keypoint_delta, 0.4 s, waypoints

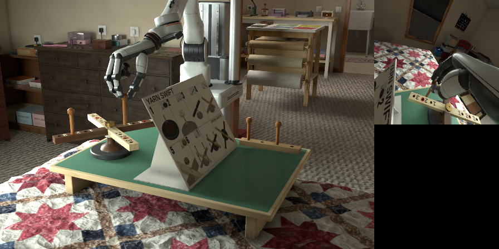R -199 329 1369, -12 94 -32, -86 -26 -44, 11, tips 21 51 176, 34 85 178, 8 82 177, -15 61 79, -31 59 72. Base. Camera 1348, 0 30 95, 100 0 0

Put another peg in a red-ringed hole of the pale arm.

R496527493488497493508502503t502519494i497488496m500494497r500500500l501500500
